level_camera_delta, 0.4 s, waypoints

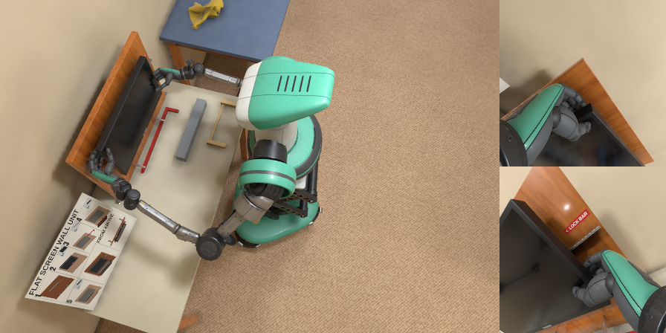R -461 1328 908, -61 12 -78, -79 -16 59, 25, tips 17 27 124, 21 67 125, 5 66 125, -12 65 122, -27 68 109. L -573 1167 513, -12 -6 99, 99 -2 12, 25, tips 11 -26 124, 21 -66 125, 4 -66 125, -12 -67 122, -27 -65 109. Base. Camera 2302, -2 93 36, 100 2 0

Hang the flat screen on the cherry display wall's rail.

R500503500499502500505t500497500i500503500m500503500r500503500l500504500 L500500500500499500506t500504500i500497500m500497500r500497500l500497500 B500500500
